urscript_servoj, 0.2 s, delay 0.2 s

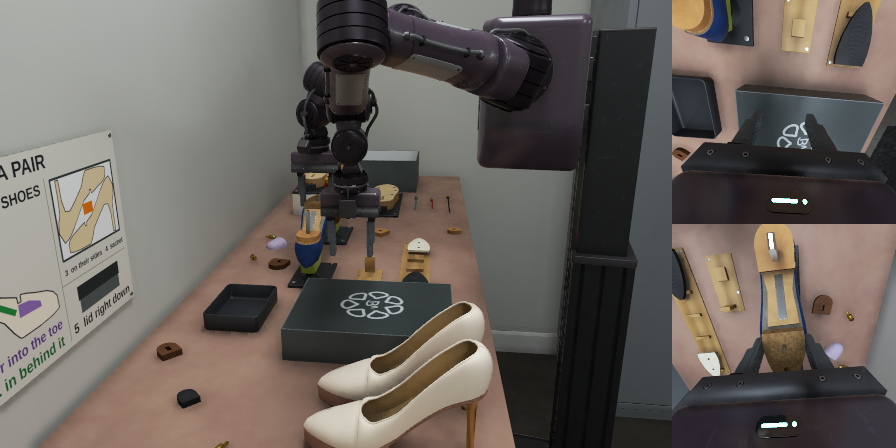R joints 110 7 -123 85 -61 22 -112, 512 -20 164, 0 1 -100, 99 16 0, 57. L joints 112 50 -127 129 -65 -1 -96, 356 198 132, 0 -1 -100, -98 -17 0, 62. Torso joints 767. Base. Camera 31 1198 507, 32 -90 -29, -94 -33 -2
servoj([1.9214, 0.1301, -2.1383, 1.4799, -1.0719, 0.3902, -1.9526]) # right
rq_move(124) # right
servoj([1.9615, 0.8698, -2.2240, 2.2524, -1.1393, -0.0218, -1.6706]) # left
rq_move(111) # left
set_torso([0.767])
set_base([0.000, 0.000, 0.0000])

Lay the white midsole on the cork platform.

servoj([1.9205, 0.1300, -2.1389, 1.4805, -1.0714, 0.3892, -1.9521]) # right
rq_move(79) # right
set_base([0.000, 0.000, 0.0001])
